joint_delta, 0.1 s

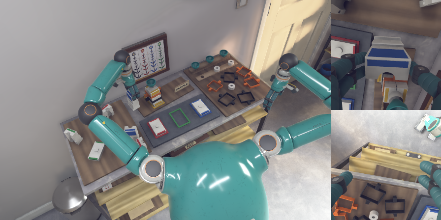R joints 138 119 -83 121 116 -108 -87, 342 -407 182, 1 0 -100, -53 85 -1, 99, tips 0 -59 145, 12 57 147, -12 57 147. L joints 143 73 -98 83 -64 97 62, 554 269 194, 0 0 -100, 91 42 0, 52, tips 0 37 145, 12 -32 146, -12 -32 146. Torso joints 375. Base. Camera -364 192 1117, 64 -6 -77, -19 -98 -8

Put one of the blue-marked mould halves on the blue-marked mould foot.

R500501500501500500500501t500500500i500500500m500500500 L494472522514506495451485t500469490i500525493m500525493 B500500500
